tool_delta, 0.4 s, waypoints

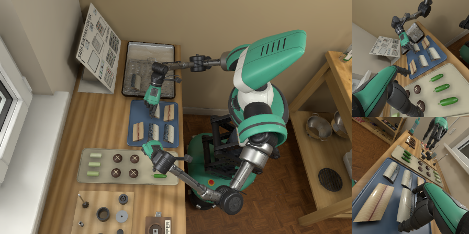R 28 1143 776, -1 100 0, -22 -1 -97, 58, tips 15 -3 125, 16 97 126, 6 43 69, -9 40 61, -21 40 55. L 28 1040 460, -17 99 1, 20 4 -98, 96, tips 15 12 123, 24 -104 125, 6 -106 125, -10 -40 66, -21 -39 59. Base. Camera 1191, 10 84 54, 99 -12 0

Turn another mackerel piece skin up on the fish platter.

R457433465500500500484t500519502i500484502m500500496r500500497l500501498 L499470512499504501500t500500500i500498499m500500500r500500500l500500500
